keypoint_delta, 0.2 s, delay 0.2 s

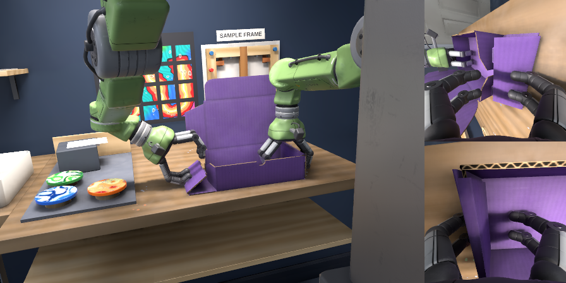R 181 320 833, -3 100 0, -98 -3 -19, 43, tips 18 -30 130, 18 29 131, -18 30 131, -18 -30 131. L -55 275 788, 78 60 16, -59 80 -12, 45, tips 18 31 130, 18 -30 131, -18 -31 131, -18 31 130. Base. Camera 320, -2 26 97, 100 6 0

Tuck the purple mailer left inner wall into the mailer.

R501510498512499502493500499t500500500i500509504m500502502r500500500 L542476516478513495484530496t500499500i500500500m500501500r500500501 B500500500
